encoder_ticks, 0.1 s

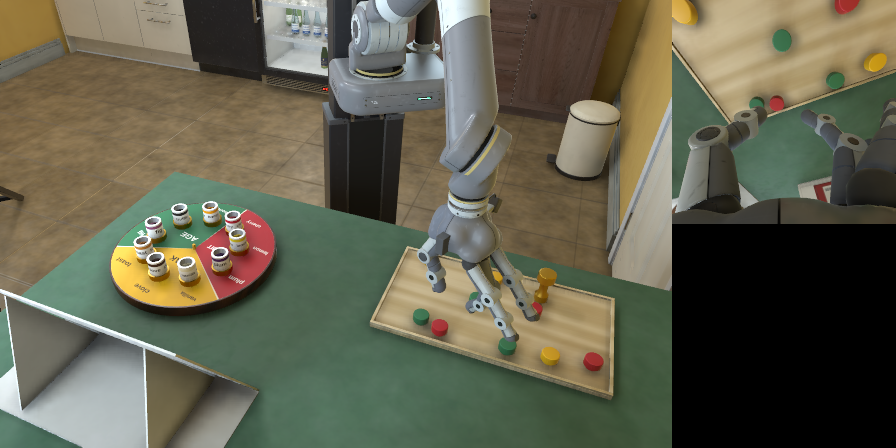R joints -8 49 -15 78 -1 62 -62, 723 -18 108, 3 2 -100, 84 55 4, 46, tips 0 -35 176, 30 124 157, 0 34 178, -30 124 157. Torso joints 820. Base. Camera 1351 -338 769, -78 14 -60, 18 98 -1
1963,2605,1875,2939,2039,2753,1343,46,0,-35,176,30,124,157,0,34,178,-30,124,157,820,0,0,2048

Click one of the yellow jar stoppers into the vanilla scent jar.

1931,2655,1877,2842,2025,2807,1386,46,0,-36,176,30,124,157,0,34,178,-30,125,157,820,0,0,2048
